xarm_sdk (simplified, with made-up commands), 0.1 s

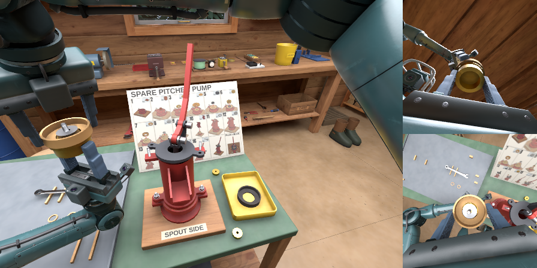R 415 152 343, 28 18 -94, 55 -84 0, 71. L 418 155 302, 0 0 100, 48 88 0, 58. Base. Head -11 34. Camera 116 -17 508, 81 -16 -57, -20 -98 0
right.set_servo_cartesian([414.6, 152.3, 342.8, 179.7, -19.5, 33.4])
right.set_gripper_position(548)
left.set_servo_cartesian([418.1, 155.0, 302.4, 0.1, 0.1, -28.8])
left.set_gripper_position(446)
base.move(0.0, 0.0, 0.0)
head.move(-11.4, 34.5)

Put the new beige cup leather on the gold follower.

right.set_servo_cartesian([413.6, 152.6, 340.3, 179.7, -19.5, 33.4])
right.set_gripper_position(497)
left.set_servo_cartesian([417.8, 155.0, 303.9, 0.1, 0.1, -28.8])
left.set_gripper_position(371)
base.move(0.1, 0.0, 0.0)
head.move(-11.4, 34.4)
